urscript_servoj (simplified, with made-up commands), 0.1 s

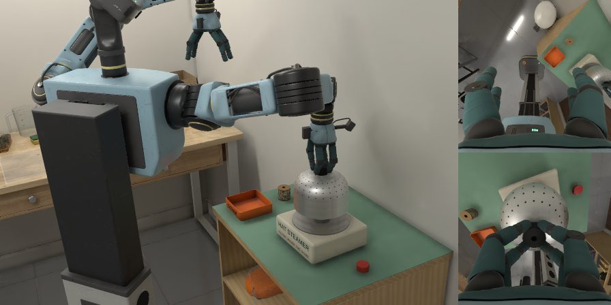R joints 52 118 -63 126 -81 74 -23, 292 -464 238, 0 0 -100, -82 -57 0, 8, tips 19 -12 130, 19 12 130, -19 13 130, -19 -14 130. L joints 137 -9 -120 49 -33 98 -41, 473 -46 495, 0 0 -100, 0 -100 0, 112, tips 19 66 131, 19 -66 131, -19 -66 131, -19 66 131. Torso joints 826. Base. Camera -893 -774 813, 82 41 -39, 42 -91 -6
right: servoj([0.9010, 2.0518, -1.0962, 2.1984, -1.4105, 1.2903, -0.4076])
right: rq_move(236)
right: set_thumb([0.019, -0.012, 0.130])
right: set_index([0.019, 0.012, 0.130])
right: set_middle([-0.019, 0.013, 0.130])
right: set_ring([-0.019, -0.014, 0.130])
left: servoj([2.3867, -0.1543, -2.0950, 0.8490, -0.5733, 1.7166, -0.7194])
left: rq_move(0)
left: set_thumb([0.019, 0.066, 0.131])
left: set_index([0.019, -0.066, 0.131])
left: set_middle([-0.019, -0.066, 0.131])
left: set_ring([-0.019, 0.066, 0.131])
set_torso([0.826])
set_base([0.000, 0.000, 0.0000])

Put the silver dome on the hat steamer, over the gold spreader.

right: servoj([0.8821, 2.0373, -1.1284, 2.1940, -1.4401, 1.2479, -0.4008])
right: rq_move(255)
right: set_thumb([0.018, -0.003, 0.126])
right: set_index([0.019, -0.006, 0.122])
right: set_middle([-0.019, -0.004, 0.122])
right: set_ring([-0.019, 0.004, 0.122])
left: servoj([2.3870, -0.1538, -2.0950, 0.8501, -0.5732, 1.7162, -0.7192])
